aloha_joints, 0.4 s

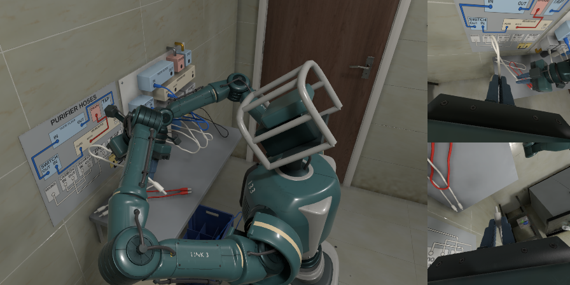R joints 120 25 -115 89 134 -55 155, 498 -5 1062, 5 50 -87, -96 26 9, 13. L joints 129 43 -88 106 96 -81 48, 479 124 1241, 60 -21 -77, -33 -95 1, 5. Torso joints 372. Base. Camera -21 691 1763, 31 -77 -56, -93 -38 1
[2.244, 0.752, -1.544, 1.847, 1.682, -1.409, 0.834, 0.04, 2.088, 0.436, -2.004, 1.551, 2.343, -0.957, 2.710, 0.12, 0.372, 0.000, 0.000, 0.000]

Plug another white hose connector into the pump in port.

[2.181, 0.911, -1.514, 1.916, 1.697, -1.351, 0.647, 0.00, 2.166, 0.301, -1.981, 1.369, 2.351, -1.277, 2.617, 0.00, 0.372, 0.000, 0.000, 0.000]
